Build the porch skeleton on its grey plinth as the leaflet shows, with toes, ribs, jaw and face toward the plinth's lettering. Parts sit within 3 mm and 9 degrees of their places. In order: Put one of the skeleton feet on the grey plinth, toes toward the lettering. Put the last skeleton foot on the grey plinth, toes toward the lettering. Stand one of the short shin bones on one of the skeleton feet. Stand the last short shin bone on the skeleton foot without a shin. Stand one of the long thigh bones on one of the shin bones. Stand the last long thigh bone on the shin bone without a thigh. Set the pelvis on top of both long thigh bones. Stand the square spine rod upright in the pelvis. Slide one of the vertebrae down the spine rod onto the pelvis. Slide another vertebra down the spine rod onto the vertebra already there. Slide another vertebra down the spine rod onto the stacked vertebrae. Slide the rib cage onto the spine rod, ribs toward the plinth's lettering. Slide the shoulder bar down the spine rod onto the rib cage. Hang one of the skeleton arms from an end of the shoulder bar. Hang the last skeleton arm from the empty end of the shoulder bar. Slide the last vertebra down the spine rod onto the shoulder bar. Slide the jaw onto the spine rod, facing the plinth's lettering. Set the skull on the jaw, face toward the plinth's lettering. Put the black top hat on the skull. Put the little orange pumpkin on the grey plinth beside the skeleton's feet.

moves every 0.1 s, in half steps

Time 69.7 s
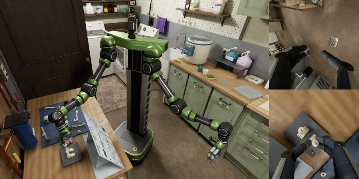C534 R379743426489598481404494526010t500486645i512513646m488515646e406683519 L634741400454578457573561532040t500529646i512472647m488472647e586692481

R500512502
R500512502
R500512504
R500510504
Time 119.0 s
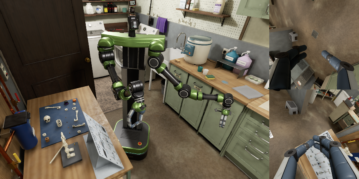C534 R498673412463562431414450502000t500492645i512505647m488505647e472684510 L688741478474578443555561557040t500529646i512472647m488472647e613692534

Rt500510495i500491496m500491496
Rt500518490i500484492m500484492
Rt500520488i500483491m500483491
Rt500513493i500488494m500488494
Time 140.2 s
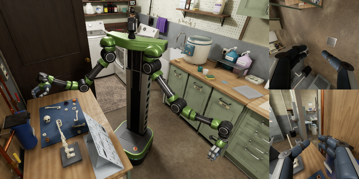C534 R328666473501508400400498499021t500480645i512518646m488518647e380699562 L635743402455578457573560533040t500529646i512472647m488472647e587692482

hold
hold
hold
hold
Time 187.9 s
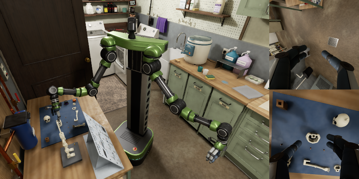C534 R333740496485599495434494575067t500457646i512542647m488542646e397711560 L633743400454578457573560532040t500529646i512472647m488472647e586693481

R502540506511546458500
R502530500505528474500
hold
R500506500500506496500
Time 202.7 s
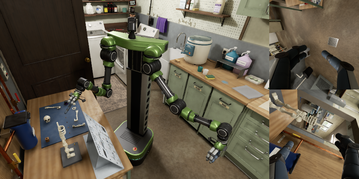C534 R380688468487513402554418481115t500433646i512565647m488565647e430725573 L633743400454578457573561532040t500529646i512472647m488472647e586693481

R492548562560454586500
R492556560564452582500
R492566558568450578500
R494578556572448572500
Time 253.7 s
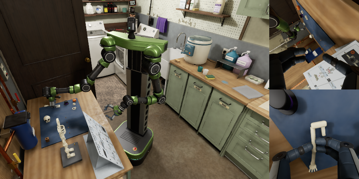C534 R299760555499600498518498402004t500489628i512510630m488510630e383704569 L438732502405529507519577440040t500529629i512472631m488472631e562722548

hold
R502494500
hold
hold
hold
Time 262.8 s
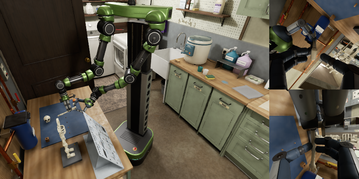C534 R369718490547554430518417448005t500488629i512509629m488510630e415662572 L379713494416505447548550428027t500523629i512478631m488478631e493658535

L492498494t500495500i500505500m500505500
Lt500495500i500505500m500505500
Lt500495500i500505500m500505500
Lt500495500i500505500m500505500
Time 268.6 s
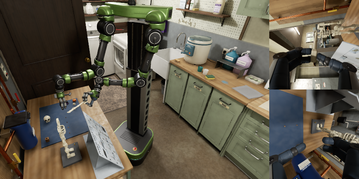C534 R360709485527574438551434445039t500471630i512528630m488528631e416661569 L411681474466494406514598488008t500512628i512487630m488487630e514665532

L590422413542428581500
L576430414542426581500
L562436416540426581500
L544444417540426579500
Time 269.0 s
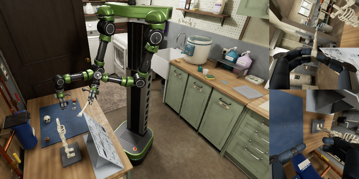C534 R360709485527574438551434444039t500471630i512528630m488528631e416661569 L425669459506512401468594509008t500512628i512487630m488487630e510664529

L528448417542426579500
L506450416542426579500
L488450416544426579500
L464448415544426577500
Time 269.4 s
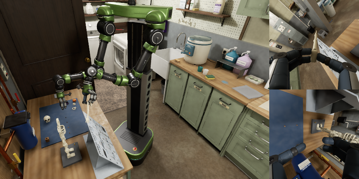C534 R360709485527574438551434444039t500471630i512528630m488528631e417662569 L428662445534544417426567506008t500512628i512487630m488487630e497658519

L443444412544426577500
L417440408546428577500
L399434407546430575500
L383430407546434571500t500489495i500512493m500511494
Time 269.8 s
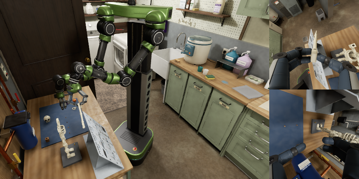C534 R360709485527574438551435444039t500471630i512528630m488528631e417662569 L415654431536578449407531482008t500512628i512487630m488487630e479643502

L377428409544440567500
L378438415538450559500
L388450425531460549500
L412472446521472535500
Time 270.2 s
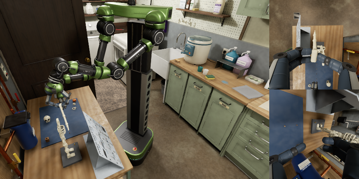C534 R360709484527574438551435444039t500471630i512528630m488528631e417662569 L394644417518596478410507457008t500513629i512488630m488487630e467617485

L441492466513482524500
L470504483
L490504494
hold
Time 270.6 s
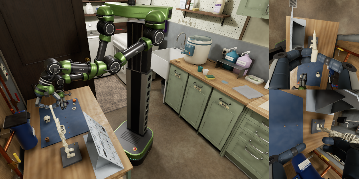C534 R360709485527574438551434444039t500471630i512528630m488528631e417662569 L386643412510598485413502450008t500513629i512488630m488487630e464606481

hold
hold
R502502500 L504502502
R502510500e498512496 L504512502t500488493i500511493e500506496
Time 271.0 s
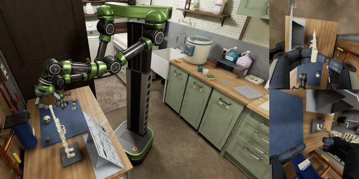C534 R360709485527574438551434444039t500471630i512528630m488528631e417662569 L386644412510598485413501450008t500513629i512488630m488487630e464606481

R502524502e498526496 L504526502e498520496
R502540502e498542498 L504542502e500536496
R502556502e498550498 L504556502e500546498
R502562500e498554498 L504562502e500550498
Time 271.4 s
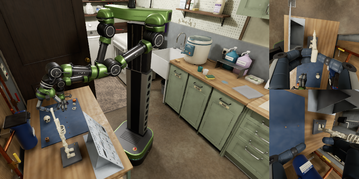C534 R360715485527574438551435444039t500471630i512528630m488528631e417667569 L386650412510598485413501450008t500513629i512488630m488487630e464612481

R504562500e498554498 L504562502e500552498
R504558500e498554496 L504558502e500550496
R504554502e498554496 L506554502e500548496
R502552502e498554496 L506552502e500548496
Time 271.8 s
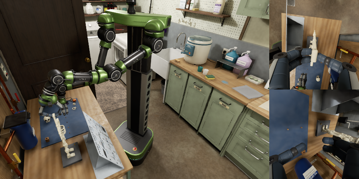C534 R360725485527574438551434444039t500471630i512528630m488528631e417677569 L386660412510598485413501450008t500513629i512488630m488487630e464622481

R502552502e498554496 L506554502e500548496
R502552500e498554496 L504552502e500548496
R502554500e498554496 L504554502e500548496
R502552500e498554496 L504552502e498548496
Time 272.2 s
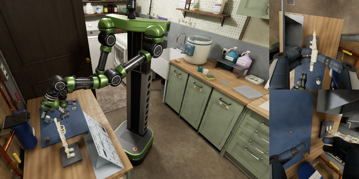C534 R360735485527574438551434444039t500471630i512528630m488528631e417686569 L386670412510598485413501450008t500513629i512488630m488487630e464631481

R504552500e498554496 L504552502e500548496
R504546502e498554496 L504546502e498546496
R504534502e498548496 L504534502e498538496
R502518502
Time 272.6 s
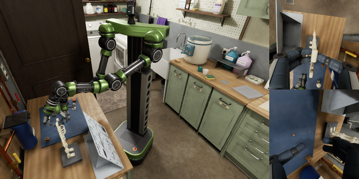C534 R360743485527574438551434444039t500471630i512528630m488528631e417695569 L386678412510598485413501450008t500513629i512488630m488487630e464640481

hold
hold
hold
L504500502
L502504504498500502500
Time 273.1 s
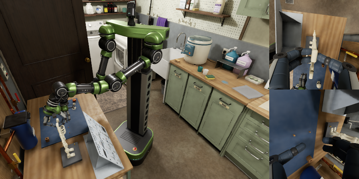C534 R360744485527574438551434445039t500471630i512528630m488528631e417697569 L386679412510598485413501450008t500513629i512488630m488487630e464641481

L502508506498498504500
L500510508496498506500
L502510506
L504508504
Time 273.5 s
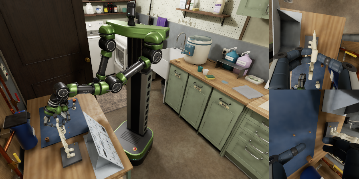C534 R360744485527574438551434444039t500471630i512528630m488528631e417697569 L385680413507598483414498450008t500513629i512488630m488487630e465645482

L504508502
L506508500
L504508500
L506510498
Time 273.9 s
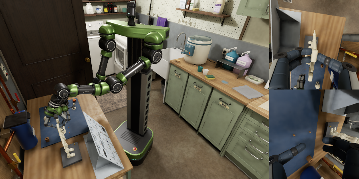C534 R360744485527574438551434444039t500471630i512528630m488528631e417697569 L385682413507598483414498450008t500513629i512488630m488487630e465646482

hold
hold
L504500502
hold
hold
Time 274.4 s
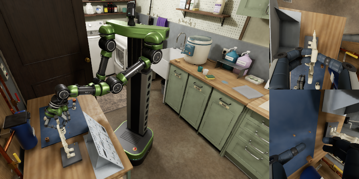C534 R360744485527574438551434444039t500471630i512528630m488528631e417697569 L386683413507598483414498450008t500513629i512488630m488487630e465646482

hold
hold
hold
hold
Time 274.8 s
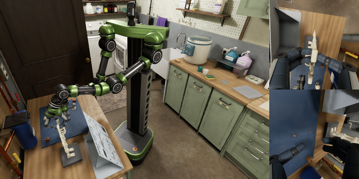C534 R360744485527574438551434444039t500471630i512528630m488528631e417697569 L386683413507598483414498450008t500513629i512488630m488487630e465646482

Lt500487492m500510495
hold
hold
hold
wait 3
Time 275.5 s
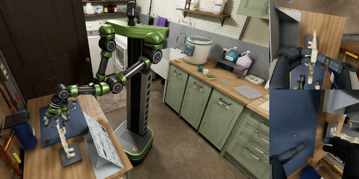C534 R360744485527574438551434444039t500471630i512528630m488528631e417697569 L386683413507598483414498450008t500513629i512488630m488487630e465646482

hold
hold
hold
hold
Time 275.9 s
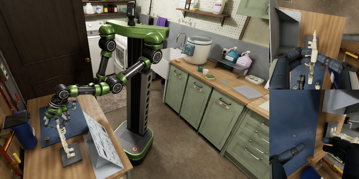C534 R360744485527574438551434444039t500471630i512528630m488528631e417697569 L386683413507598483414498450008t500513629i512488630m488487630e465646482

hold
hold
hold
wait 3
L504500500500500502500
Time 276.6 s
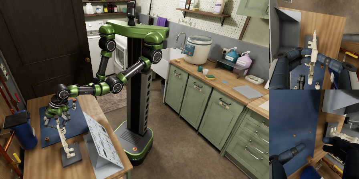C534 R360744485527574438551434444039t500471630i512528630m488528631e417697569 L386683413507598483414498450008t500513629i512488630m488487630e465646482

L506502498504500504500
L508506496508500506500
L508510494510500506500
L506510494510500506500
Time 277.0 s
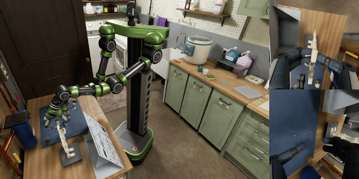C534 R360744485527574438551434444039t500471630i512528630m488528631e417697569 L386684412505599486414497449008t500513629i512488630m488487630e466646481

L506510494510500508500
L508512494510500508500
L508512496510500508500
L508512496510500506500
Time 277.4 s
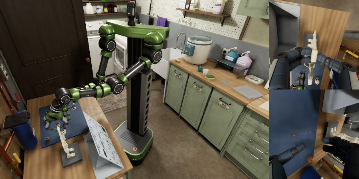C534 R360744485527574438551434444039t500471630i512528630m488528631e417697569 L386686411501600492414497449008t500513629i512488630m488487630e467645479

L506512496510500506500
L506512496510500506500
hold
L506504500
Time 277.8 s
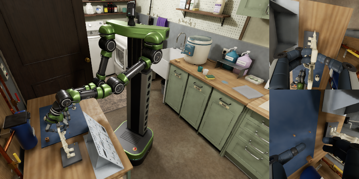C534 R360744485527574438551434444039t500471630i512528630m488528631e417697569 L387688410498600498414497449008t500513629i512488630m488487629e468644477

hold
hold
hold
Lt500493496i500506497m500506498
Lt500499500i500501500m500501500
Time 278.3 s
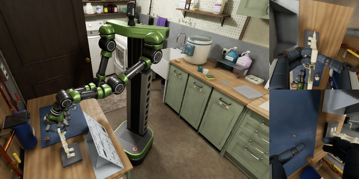C534 R360744485527574438551434444039t500471630i512528630m488528631e417697569 L387689410498600498414497449008t500513629i512488630m488487629e469644476

Lt500501500i500499500m500499500
Lt500502500i500498500m500497500
Lt500503499i500497499m500496500
hold
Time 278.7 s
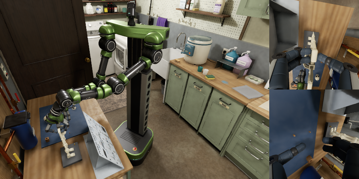C534 R360744485527574438551434444039t500471630i512528630m488528631e417697569 L387689410498600498414497449013t500516629i512485630m488485629e469644476

Lm500497501
Lt500502500i500498500m500499501
R502498508502500502500t500502499i500499500m500499499 L504492502
R499500522504498504500t500504498i500498499m500497499 L506482502t500501501i500499501m500500501
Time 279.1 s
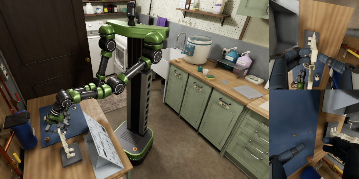C534 R360744485527574438551435444039t500472630i512527630m488528631e417697569 L387689410498600498414497449018t500518629i512483630m488483630e469644477

R493502548510494508500t500501500i500499500m500499500 L512468496498500500500t500508501i500492501m500492501
R484504584516490512500t500503499i500498499m500497499 L528452485494500500500t500511501i500489501m500489501
R477506617525486517500t500499501i500500501m500500501 L549448469488500498500t500510500m500490500
R474508641531482521500 L577456448480500499500
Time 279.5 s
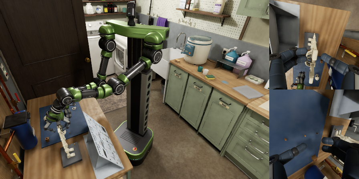C534 R357745497525580446558442442034t500474629i512526630m488525630e419698573 L390682408498600495414496449035t500527630i512474631m488474631e470645476

R472510655533480523500 L600470429474500497500
R471510663535480523500 L616482417470500497500
R471512665535480525500 L622488411466500497500
R469512665537480525500 L625492408466500497500
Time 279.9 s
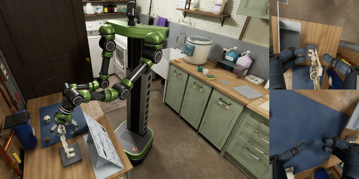C534 R352747523519591464571462440036t500473629i512526631m488526631e425701581 L407679394499598479414489451040t500529629i512472631m488472630e479655474

R469512665537480525500 L625492406464500497500
R469512667537480525500 L625492406464500495500
R471516661537480523500 L621494409466500495500
R474524651535482523500 L614494415468500497500
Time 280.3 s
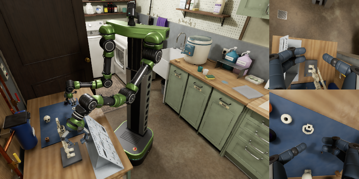C534 R346749551509598485581484444036t500473629i512526631m488526631e432702587 L427677378501592460413481454040t500529629i512472631m488472630e489664473

R478530627529486519500 L596496429474500497500
R485534592520490515500 L573496448480500499500
R490528558514492510500 L547496467486500498500
R495518530
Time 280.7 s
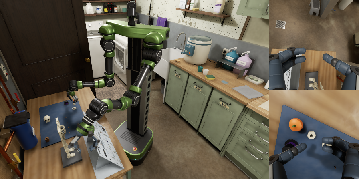C534 R343755568501600498586498448036t500473629i512526631m488526631e438703590 L440677368502586449413476457040t500529629i512472631m488472630e496668471

hold
R500502504
hold
hold
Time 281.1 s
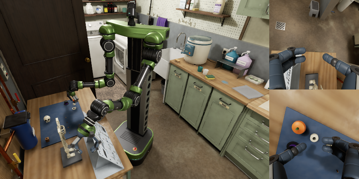C534 R342756570500600500586500449036t500473629i512526631m488526631e439703591 L441677367502585447413476457040t500529629i512472631m488472630e497668471

hold
L502498502
R500498502
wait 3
R500504502
R500510502
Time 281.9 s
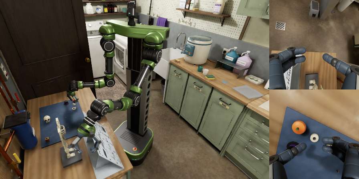C534 R342756570500600500586500449036t500473629i512526631m488526631e439703591 L441677367502585447413476457040t500529629i512472631m488472630e497668471

R500522502
R500532502500502500500
R500540502
R502542502t500504500i500496500m500495500
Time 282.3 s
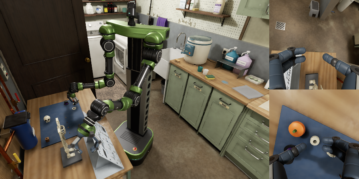C534 R342762570500600500586500449036t500473629i512526631m488526631e438703590 L441677367502585447413476457040t500529629i512472631m488472630e497668471

R502534502t500512500i500488500m500488500
R502524502t500512500i500488500m500488500
R502514502t500506500i500494500m500495500
Rt500503499i500498499m500497499
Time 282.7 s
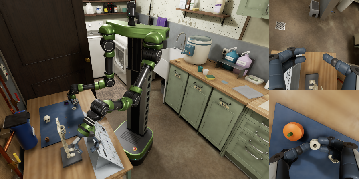C534 R342766570500600500586500448017t500483630i512517631m488517631e438703590 L441677367502585447413476457040t500529629i512472631m488472630e497668471

Rt500505496i500496497m500495497
Rt500509494i500493496m500493496
hold
Rt500508496i500493497m500492496
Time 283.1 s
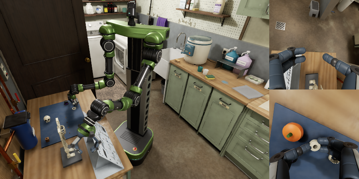C534 R342766570500600500586500448012t500486626i512516630m488516630e438703590 L441677367502585447413476457040t500529629i512472631m488472630e497668471

Rt500505498
R500498500t500504499
R500492500
R500484500
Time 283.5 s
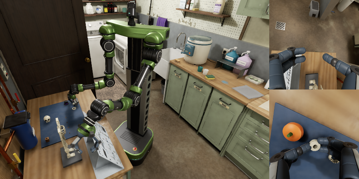C534 R342765570500600500586500448013t500486627i512516630m488516630e438703590 L441677367502585447413476457040t500529629i512472631m488472630e497668471

R502470500
R502462502
R502462502
R502470502
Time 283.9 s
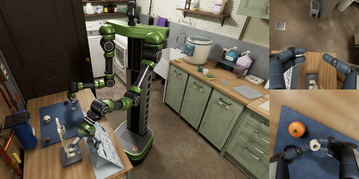C534 R342760570500600500586500448014t500485627i512516631m488516631e438703590 L441677367502585447413476457040t500529629i512472631m488472630e497668471

R502480502
hold
hold
R500498500
hold
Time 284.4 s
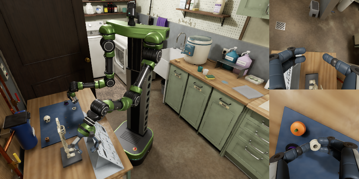C534 R342758570500600500586500448015t500485628i512516631m488516631e438703591 L441677367502585447413476457040t500529629i512472631m488472630e497668471

hold
R504488492500498500500
R507474480500494500500
R513452454500488498500
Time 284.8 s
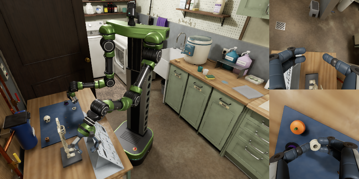C534 R342757569500600500586500449015t500485628i512516631m488516631e438703590 L441677367502585447413476457040t500529629i512472631m488472630e497668471

R520432429500482498500 L502498502
R525412405500478496500
R531402391500474496500
R533396381500472496500
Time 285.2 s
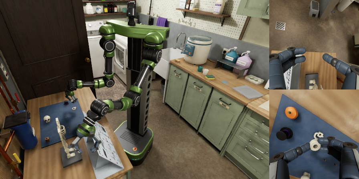C534 R346744555501600501591499460015t500485628i512516631m488516631e436702589 L441677367502585447413476457040t500529629i512472631m488472630e497668471

R535396377500472496500
R534398375500472494500
R534398373498470494500t500505499i500492496m500491495
R534400371498470494500
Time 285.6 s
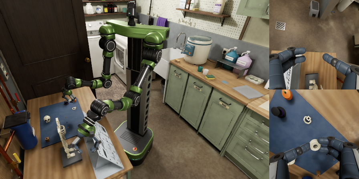C534 R351727534503600502597497475015t500484628i512516631m488516631e428701581 L441677367502585447413476457040t500529629i512472631m488472630e497668471

R536402371498470494500
R536404369500470496500
R536408369500468496500
R536410367500468496500
